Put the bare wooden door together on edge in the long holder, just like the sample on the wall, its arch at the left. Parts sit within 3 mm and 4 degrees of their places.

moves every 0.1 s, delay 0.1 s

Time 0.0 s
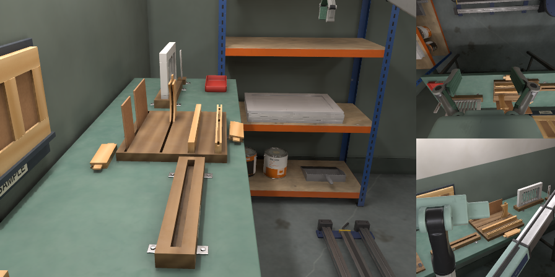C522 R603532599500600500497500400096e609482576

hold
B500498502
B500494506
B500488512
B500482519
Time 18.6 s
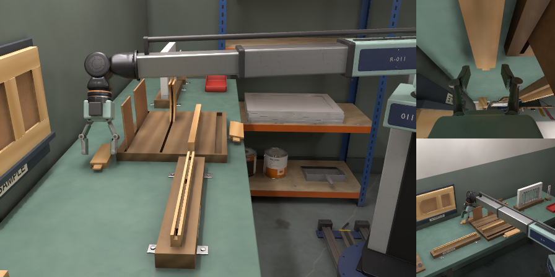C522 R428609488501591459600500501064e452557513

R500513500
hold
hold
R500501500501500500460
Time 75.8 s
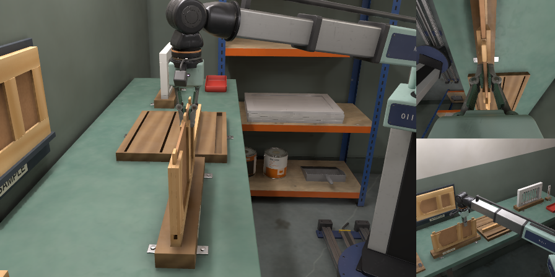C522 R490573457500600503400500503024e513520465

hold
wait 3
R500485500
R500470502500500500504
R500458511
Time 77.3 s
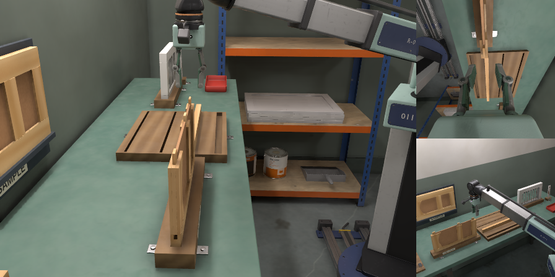C522 R490559487500600501400500503040e514509494

R501540562
R501541562
R501541561500500500500
R502541561
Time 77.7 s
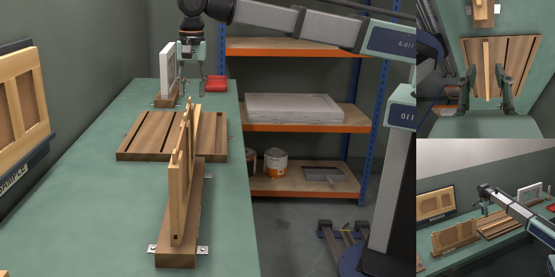C522 R490572507500600501400500503040e515521511

R502541561
R502541561500500500500
R502540560
R502536554
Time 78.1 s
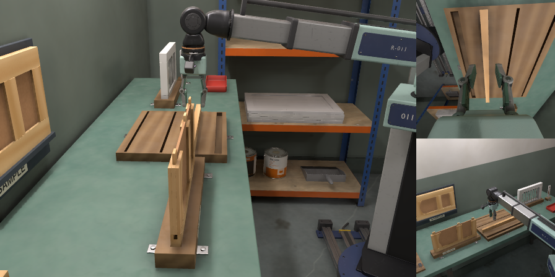C522 R491585526500600500400500503040e516532528

R501530545500500500500
R501520529
hold
R500504506500500500500
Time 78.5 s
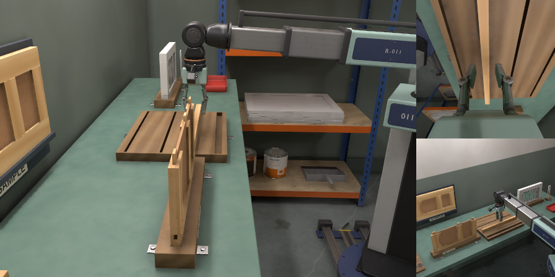C522 R491594540500600500400500503040e516539538

R500501502
hold
hold
hold
R500510500
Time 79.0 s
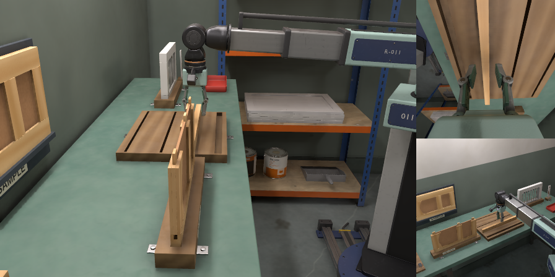C522 R491595540500600500400500503040e516539539

R500519500
R500525500
R500525500
R501522500
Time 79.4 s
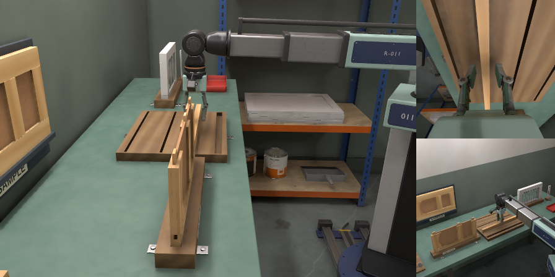C522 R491601540500600500400500503040e516545539

R500518500
R500512500
hold
hold
